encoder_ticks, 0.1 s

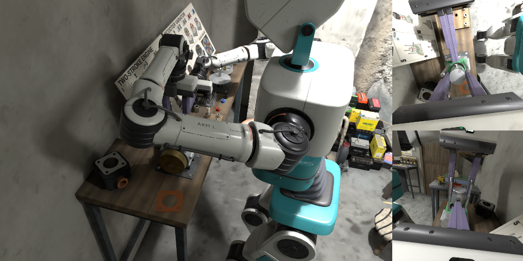R joints 57 49 -69 108 -45 44 -71, 400 21 172, -11 96 -26, 99 11 0, 0. L joints 107 28 -89 107 -73 94 -6, 394 76 199, 0 0 -100, -100 -8 0, 49. Torso joints 346. Base. Camera 34 773 824, 29 -70 -65, -92 -39 0
2702,2600,1258,3272,1531,2552,1241,0,3262,2361,1031,3263,1212,3114,1982,49,346,0,0,2048

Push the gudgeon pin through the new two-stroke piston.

2703,2597,1256,3273,1528,2549,1244,0,3262,2361,1032,3263,1213,3114,1982,39,346,0,0,2048
